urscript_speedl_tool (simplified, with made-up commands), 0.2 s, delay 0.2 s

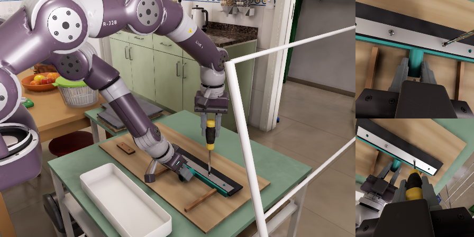R 96 421 767, 1 100 1, 98 -1 -18, 29. L 16 585 773, 48 82 31, 64 -9 -76, 28. Base. Camera 616, 0 44 90, 100 1 0

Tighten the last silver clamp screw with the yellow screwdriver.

right: speedl(in_tool([0.000, -0.002, 0.000, -0.05, -0.01, 2.17]), a=5)
right: rq_move(204)
left: speedl(in_tool([0.000, 0.000, 0.000, 0.00, 0.00, 0.00]), a=5)
left: rq_move(197)
set_base([0.000, 0.000, 0.00])
